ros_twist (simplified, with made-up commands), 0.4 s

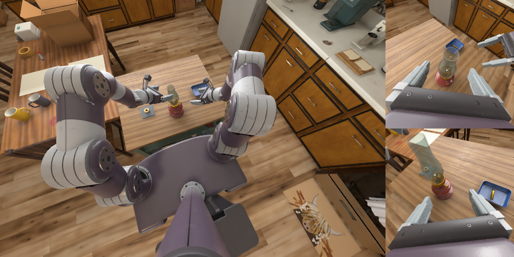R 430 -230 240, 60 47 -64, 61 -79 0, 90. L 482 -47 312, 41 -66 -63, -85 -53 0, 94. Base. Camera -6 -23 927, 33 -14 -93, -39 -92 0

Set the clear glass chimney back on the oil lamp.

right_twist: {linear: {x: 0.000, y: 0.001, z: 0.000}, angular: {x: 0.00, y: 0.00, z: 0.00}}
right_gripper: {position: 0.090}
left_twist: {linear: {x: -0.077, y: 0.123, z: 0.054}, angular: {x: 0.00, y: 0.00, z: 0.00}}
left_gripper: {position: 0.094}
cmd_vel: {linear: {x: 0.000, y: 0.000}, angular: {z: 0.000}}
